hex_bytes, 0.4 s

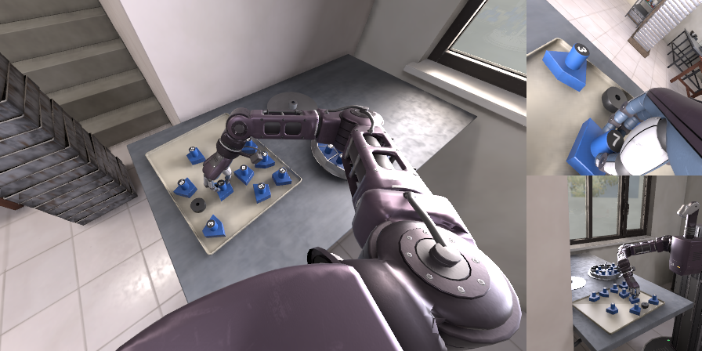R -126 462 263, 0 100 0, -83 0 -56, 19, tips 12 24 104, 20 55 105, 5 55 105, -8 34 55, -18 33 50. Base. Head -20 57. Camera 510, 0 84 54, 100 0 0

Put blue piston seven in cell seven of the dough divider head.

7FE7AE5C7800800800F458017EF80880080080080080080080180D7E27F78007E3800800800800800
